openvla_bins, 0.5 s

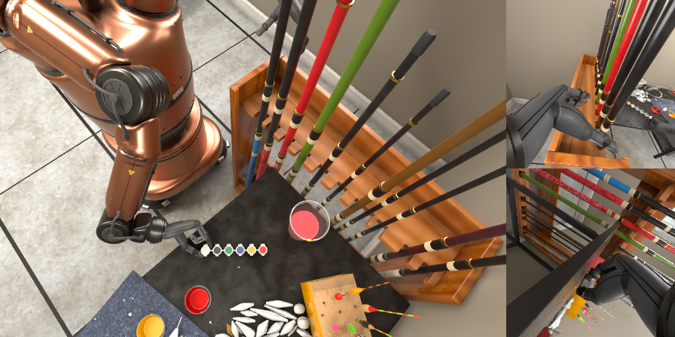R -123 204 701, 61 78 16, 69 -61 39, 7, tips 13 25 105, 13 52 105, 6 37 56, -8 35 50. L 60 -291 640, -46 87 16, -88 -47 -2, 81, tips 13 10 103, 18 -89 104, 3 -89 105, -11 -90 102. Camera 748, 5 -38 -92

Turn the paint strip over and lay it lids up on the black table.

128 130 133 128 128 128 0 128 128 128 128 128 128 128 128 128 128 128 128 128 128 128 128 128 128 255 128 128 128 128 128 128 128 128 128 128 128 128
